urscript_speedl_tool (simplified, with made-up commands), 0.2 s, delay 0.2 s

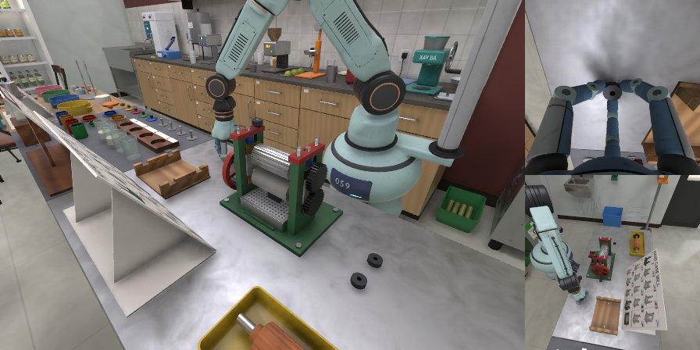R -124 407 770, 1 100 0, -91 0 -41, 25, tips 0 -20 147, 18 11 147, -17 10 147. Base. Camera 424, -1 52 85, 100 1 0

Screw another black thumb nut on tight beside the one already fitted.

speedl(in_tool([0.000, 0.000, -0.103, 0.00, 0.00, 0.00]), a=5)
rq_move(241)
set_thumb([0.000, -0.004, 0.001])
set_index([0.005, 0.005, 0.002])
set_middle([-0.007, 0.006, 0.004])
set_base([0.000, 0.000, 0.00])
